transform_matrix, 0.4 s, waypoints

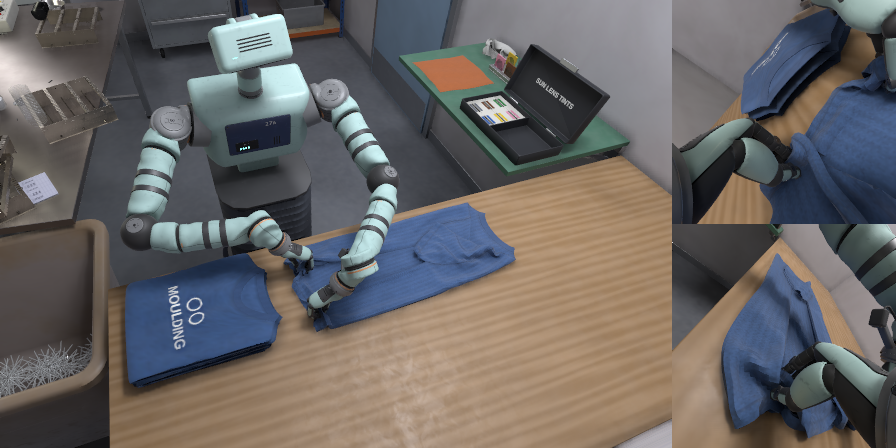R 463 17 15, -1 0 -100, 40 91 -1, 1, tips 11 32 104, 17 46 104, 2 44 106. L 616 20 18, 0 0 -100, -11 99 0, 3, tips 13 -28 105, 18 -43 106, 5 -44 104. Base. Camera 1125 -154 985, -61 25 -75, 35 94 3
right matrix: -0.915 0.404 -0.006 0.463 0.404 0.915 -0.004 0.017 0.004 -0.006 -1.000 0.015; gripper: 0.001; thumb: 0.011 0.032 0.104; index: 0.017 0.046 0.104; middle: 0.002 0.044 0.106
left matrix: -0.994 -0.107 -0.002 0.616 -0.107 0.994 0.001 0.020 0.001 0.001 -1.000 0.018; gripper: 0.003; thumb: 0.013 -0.028 0.105; index: 0.018 -0.043 0.106; middle: 0.005 -0.044 0.104
base: 0.000 0.000 0.000

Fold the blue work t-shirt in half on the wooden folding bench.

right matrix: -0.915 0.404 -0.013 0.463 0.404 0.914 -0.028 0.023 0.000 -0.031 -1.000 0.045; gripper: 0.000; thumb: 0.018 0.067 0.083; index: 0.016 0.023 0.092; middle: 0.005 0.030 0.098
left matrix: -0.994 -0.107 0.008 0.616 -0.108 0.993 -0.043 0.026 -0.003 -0.043 -0.999 0.045; gripper: 0.000; thumb: 0.018 -0.068 0.082; index: 0.014 -0.016 0.090; middle: 0.004 -0.032 0.098
